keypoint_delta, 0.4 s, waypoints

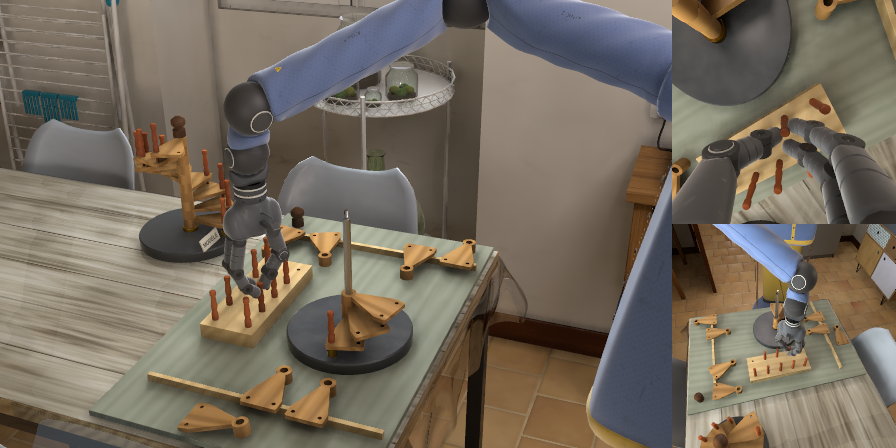R -175 881 1463, 0 100 1, -85 0 -53, 2, tips 0 -13 176, 15 14 179, -15 9 178. Base. Camera 1735, -1 46 89, 100 3 0

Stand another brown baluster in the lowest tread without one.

R500480500497500497504500502t500504498i500495498m500501500 B500500500
